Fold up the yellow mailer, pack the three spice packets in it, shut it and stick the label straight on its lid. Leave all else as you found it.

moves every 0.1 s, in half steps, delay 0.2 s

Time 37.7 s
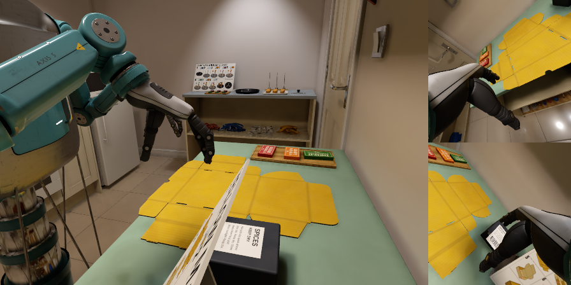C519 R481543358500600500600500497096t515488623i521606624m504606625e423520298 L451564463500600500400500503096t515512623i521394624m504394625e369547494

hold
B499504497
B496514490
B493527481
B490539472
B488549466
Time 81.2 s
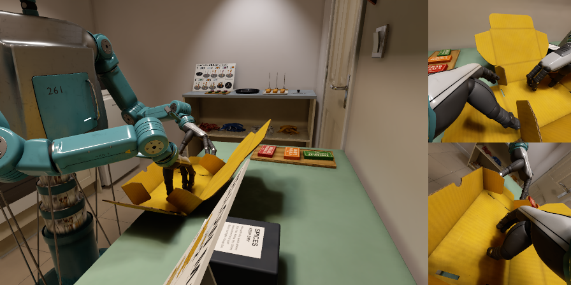C519 R472590407500600500546500589051t514515624i521581625m504580625e397543361 L480579448480573434404500529096t516512622i521395624m504394625e409557528

Rt500505500i500498500m499499501 L523460454438498526500
L524476435439498528500
Rt501505500 L524482433444498527500
Rt501505500i500498500 L515492456465498518500
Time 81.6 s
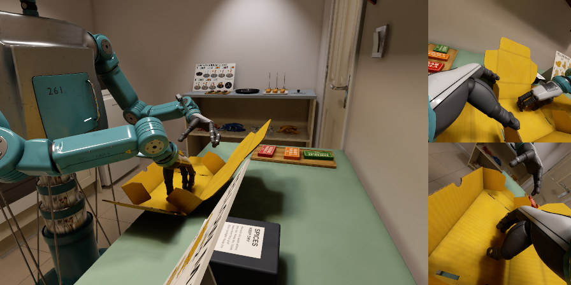C519 R472590407500600500546500589051t514515624i521581625m504580625e397543361 L484565447472539412404497529096t515512623i521395624m504394625e410558527

Rt501504500
Ri500498500m500500501 L503502497498500500500
hold
Rt502504500m500501500
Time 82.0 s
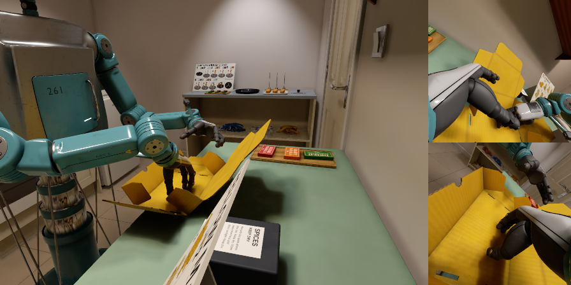C519 R472590407501600500546500589051t514514624i521580625m504580625e397543361 L487561437470510405405493530096t515512623i521395624m504394625e412560516

hold
hold
Rt502503500 L502502500
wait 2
Rt502502500
hold
Rm499501501
Rt503502501i499498500
hold
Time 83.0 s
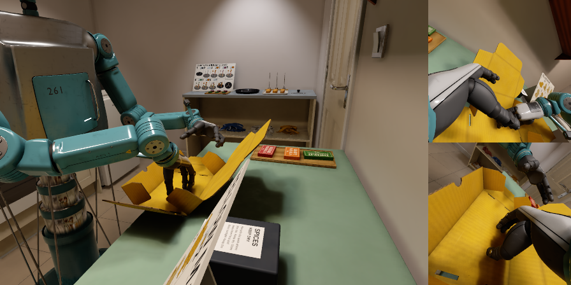C519 R472590407501600500546499589051t514514624i521580625m504580625e397543361 L487562437470511405405493530096t515512623i521395624m504394625e412560516

hold
Rt503501500m500502500
Ri500499500
hold
Rt503501500m500502501
L501512496
L501536487
Rt504500501i500499500 L498550482e498502490
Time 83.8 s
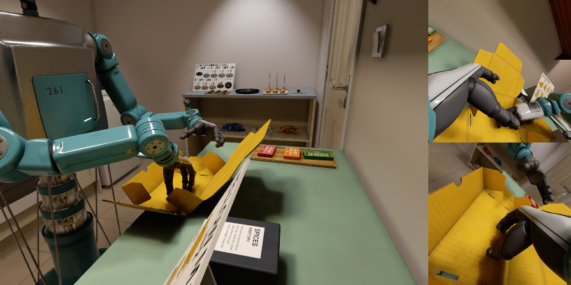C519 R472590407501600500546500589051t515514624i521580625m504580625e397543361 L487562437470511405405493530096t515512623i521395624m504394625e412560516

Ri499500500 L493546485e498500498
Ri499500500 L485534495e487502505
L474518502
Ri500501500 L469506507
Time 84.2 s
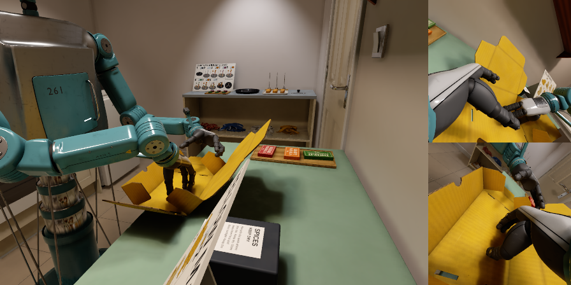C519 R472590407501600500546500589051t515514624i521580625m504580625e397543361 L486570435469510405405493530096t515512623i521395624m504394625e411560514

L465504510m499500500
Rt504499500 L465506510
L467508507
Rm499502501 L469514507497500495500m498501500
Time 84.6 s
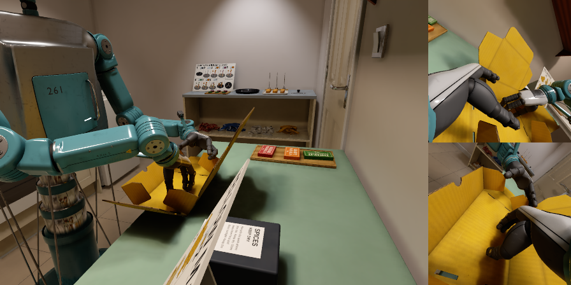C519 R472590407501600500545500589051t515514624i521580625m504580625e397542361 L480571436470511405405494530096t515512623i521395624m505393625e405561517

Ri501501501 L473524508494500483500
Rt503499501 L479524507494500481500m498501500e476506493
Rt503498501 L490516502495500489500m498501500e490502500
Rt503498501
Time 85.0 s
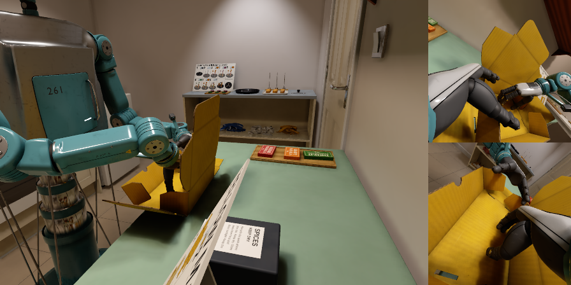C519 R473590407501600500545499589051t515514624i521580625m504580625e397542361 L473574438471511405404500530096t515512623i521395624m505393625e398563517

L500512500500500500500t492500500
Ri500502500 Lt490500500
R502502500500500500500 Lt489499500
Rt503497500 Lt488499500
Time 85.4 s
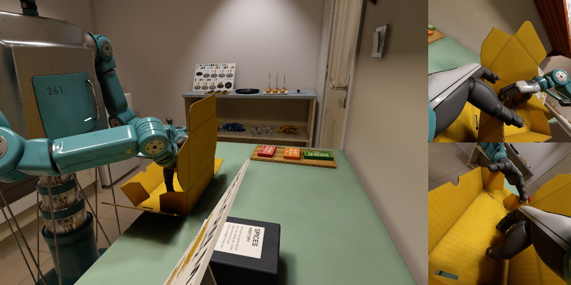C519 R473590407501600500546499589051t515514625i521579626m504581626e397543361 L472574438471510405405505529096t522513623i521395624m504394625e397563518

Rt501498500m500501500 Lt487499500
Rt498500500i500500499 Lt486499499
Ri500499500 Lt485500499
R502502500t498501500m501500500
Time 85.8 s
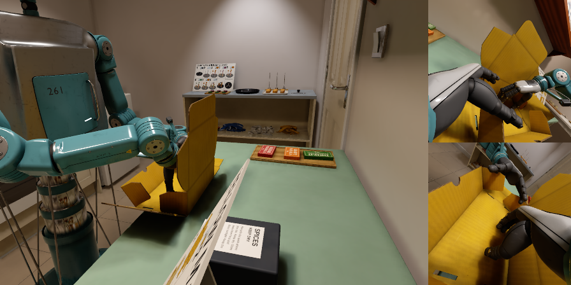C519 R473590407501600500546499589054t518512625i521581626m503581626e397543361 L472574438471511405405505529096t521512623i521395624m504394625e397563518

Rt497501500 Lt485500499m499500501
hold
Rm500499500 Lt485499498
Rt498499499i500502499m500501499 L500514498t493492501i500504501m500504500
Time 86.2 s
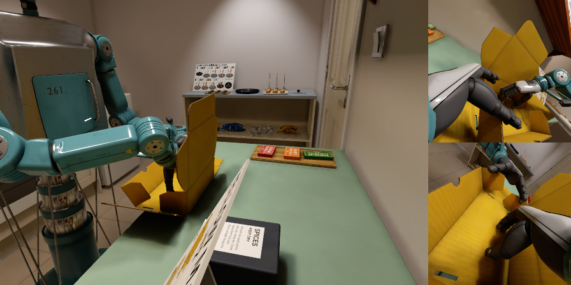C519 R473590407501600500546499589054t516513625i521580626m504582626e397543361 L472574438471511405405504529096t518512623i521395624m504394625e398563518

Rt498498499i500502500 L501516496497500497500t498486501i500510501m500510499
Rm500501500 L501518494497500495500t499486501i500511500m500511499e505500493
L501516496497500495500t496489500i500508499m499511500e508500498
Rt501500500 L503516495497500495500t493491499i500508499m499513500e507500496
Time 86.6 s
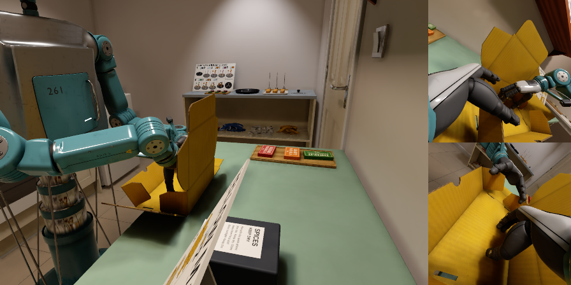C519 R473590407501600500546500589055t514512624i521582625m504582625e397543361 L472575438471511405405505529090t519504625i521401626m505398626e398563518

L503516495t491497499i500511500m499512500
R500502498 L501518496499500496500t490496500i500505500m499506500
R495502497 L503514495497500497500t493497500i500505500m499505500
R493494495498500502500 L503514495t493490500i500506500
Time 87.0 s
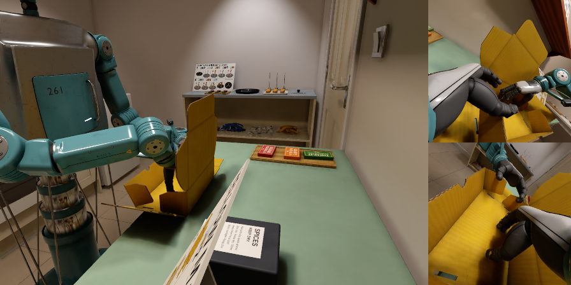C519 R473590407501600500546499589056t514511624i521582626m504582625e397543361 L473575437471511405405508529062t522491624i521414625m505413625e400562518

R495468495 L503514495498500498500t495479497i500515499m499507499
R495440495 L505514495500500498500t496474494i500518497m499510498e507500496
R490418490 L505514493500500498500t496489497i500508498m499506499e511498502
R484410485 L505512495t496505501i500497501m499500501e510498500
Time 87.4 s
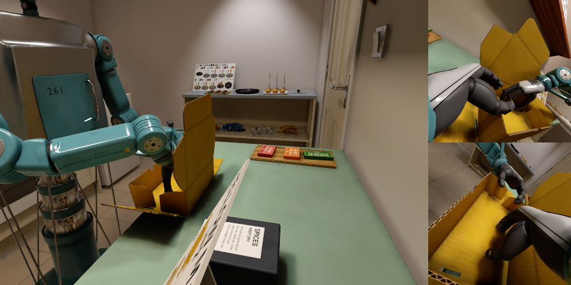C519 R471587406500600500546500589056t515511624i521582626m504582625e397542360 L474576436472511405405511529041t521478624i521424625m506420625e400562517

R482406485 L505510495t496514503i500491502m499496501e507498494
R477416468507502496500 L505512495498500500500t496514503i500492502m498495501e507500492
R463438426522510489500 Lt497511501i500494500e504500491
R450460386535516482500 L502514498t497509501i500496500m498496501
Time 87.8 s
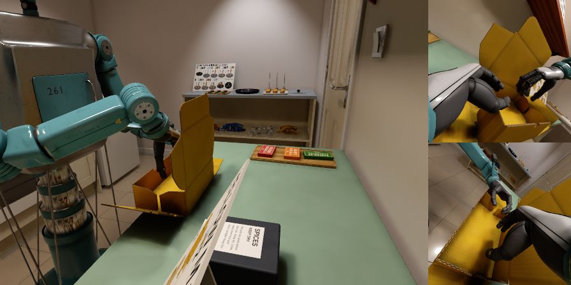C519 R468568403500600500546500589056t515511624i521582626m504582625e397538354 L475576434472511405405513529029t519471623i521428625m506425624e402562517

R447468371540518477500 L502516498t496508500i500497500
R446478375541518474500 L502516498500500502500i500498500m498497500
R447504383541518470500 Lt495506500i500498500
R449536389540518469500e379534510
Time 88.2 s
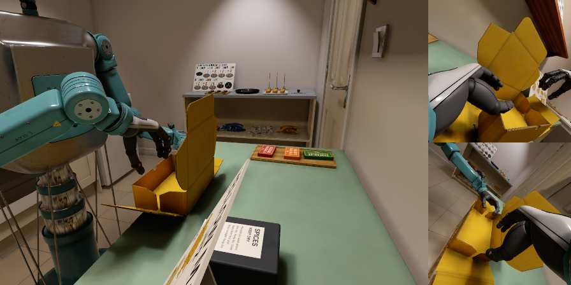C519 R459557384514597520553476581056t515511624i521582626m504582625e377539339 L475576433472511405405514529043t520480624i521422625m506422625e403562516

R448570395540520467500e401550545 Lt495505500
R451594408539522465500 Lt495505500
R457602426536520467500
R470596456527516475500
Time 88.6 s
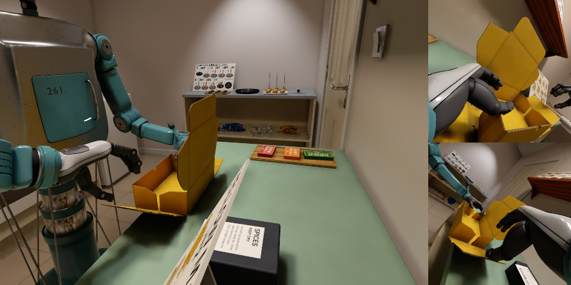C519 R449562362539581544552442562056t515511624i521582626m504582625e352546340 L475576433472511405406514530046t520482624i521420625m506421625e404562516

R493586504515510486500 Li500499500
R509568533
R510538526
hold
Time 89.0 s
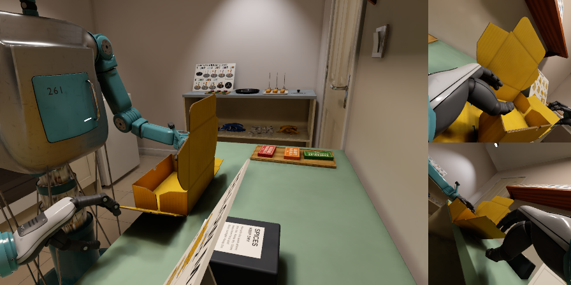C519 R443580353558562553545421543056t515511624i521582626m504582625e350554352 L475576433472511405406514530047t520482624i521420625m506420625e404562516

R500504500
hold
R502502500500500500500
R502500502
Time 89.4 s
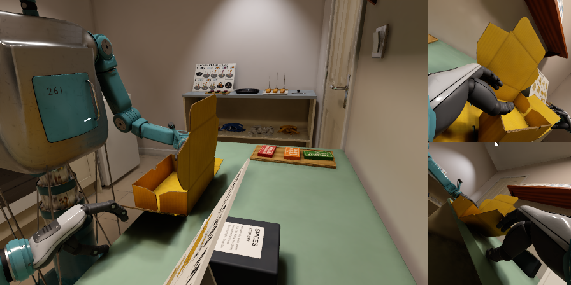C519 R444584357558562553545421542056t515512624i521582626m504582625e351556355 L475576433472511405406514530048t520482624i521419625m506420625e404562516

R510486518508496490500
R523466538516492480500
R532448552504488489500 Lm498499500
R536440562483486508500
R540440567468484521500e504480462
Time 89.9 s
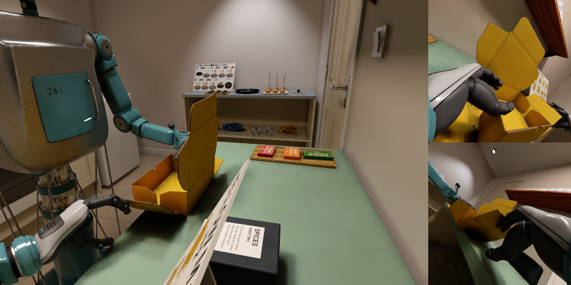C519 R446581361561554558538416539056t515512624i521582626m504582625e353557357 L475576433472511405406514530048t520483624i521419625m506420625e404562516

R540448571462484525500e520472451
R536468562475488510500e529484475
R531490546494490491500
R526504535504492481500i500501499
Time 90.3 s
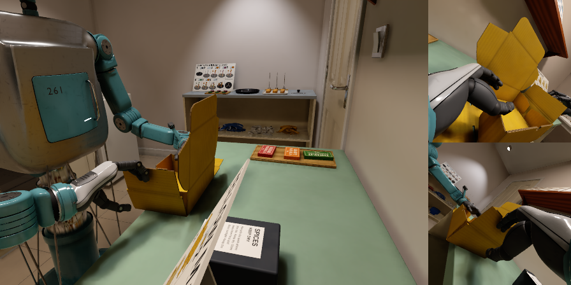C519 R453569374547571552541430558055t515512624i521582626m504582625e356553351 L475576433472511405406514530048t520483624i521419625m506420625e404562516

R526506533505492478500
R523512530506492482500i500502500
R518518525503494487500i500504500
R513522522502494491500
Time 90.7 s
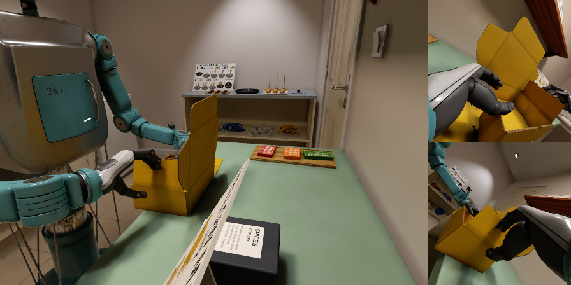C519 R459568383551567554530427562055t515512624i521580625m504582625e362555355 L475576433472511405406514530048t520483624i521419625m506420625e404562516

R513522520503494493500
R510516516
Ri500502501
R502506502500500500500
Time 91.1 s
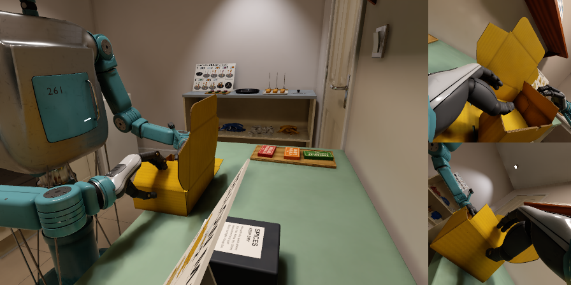C519 R462571388554561559521423561056t515512624i521582625m504582625e367556359 L475576433472511405406514530048t520483624i521419625m506420625e404562516

Ri501501501
R502502502
R502502502498500500500t500502500m500498500
R503504505483496506500t500508501i500494500m500493500
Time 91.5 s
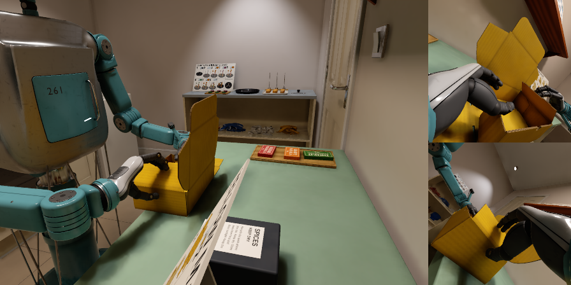C519 R463572388554560559520423560057t515512624i521584626m504582625e367557360 L475576433472511405406514530048t520483624i521419625m506420625e404562516

R504508509466492514500t500511500i500489499m500489500
R505512511455492518500t500505500m500495500
R507514513453490519500t500498500i500490500m500495500
R507514513453490519500t501505499i500498499m500499499
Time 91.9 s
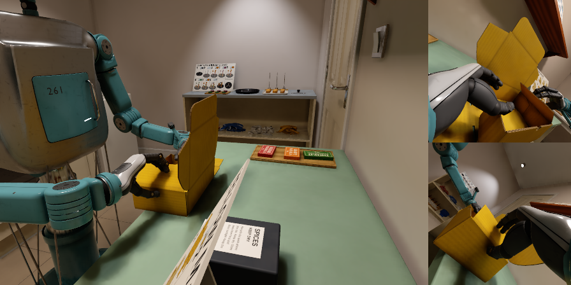C519 R463573389550569553521431569045t515518625i521581626m504575625e368555357 L475576433472511405406514530048t520483624i521419625m506420625e404562516

R505514511455490518500
R504514507454498516500t501508499i500498499m500498499
R504514507452506517500i500497500m500498500
R506514507452512517500t501504500
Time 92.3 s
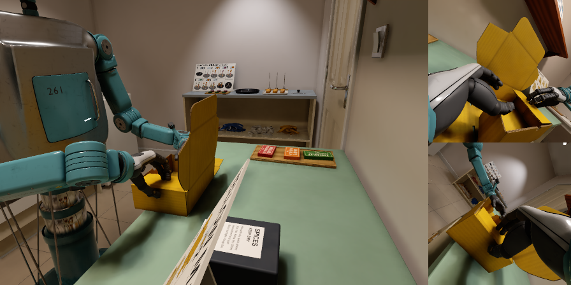C519 R463576391536589529523462590038t515521624i521576625m504572625e374550351 L475576433472511405406514530048t520483624i521419625m506420625e404562516

R507514505454514516500t501504499i500497500
R504522501465510518500
R500532498478506521500t501503500
R496540499485506524500
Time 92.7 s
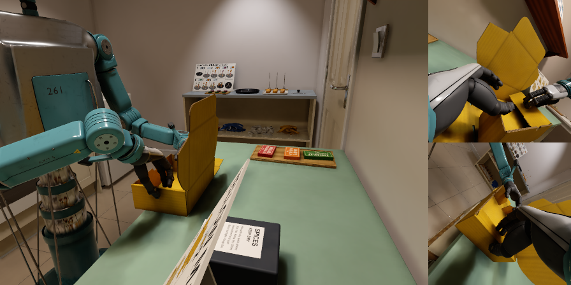C519 R463579391526597494532497595033t515524624i521573625m504570624e380546349 L475576433472511405406514530048t520483624i521419625m506420625e404562516

R495540497486504521500m500499500
R498526498491502514500
R500512498t500502500i500498500m500496500
hold
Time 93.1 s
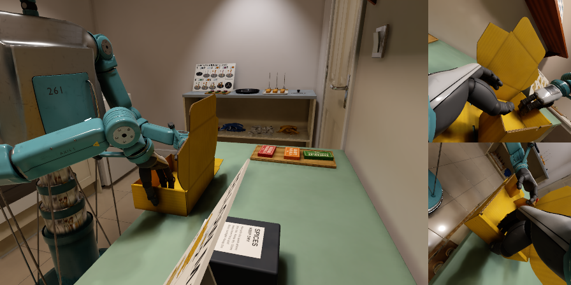C519 R462586390510597480535515593030t515527624i521572625m504571624e386545352 L475576433472511405406514530048t520483624i521419625m506420625e404562516

Rt500502500i500498500
Rt500495501i500499501m500500501
R502504498t500494501
Ri501499501
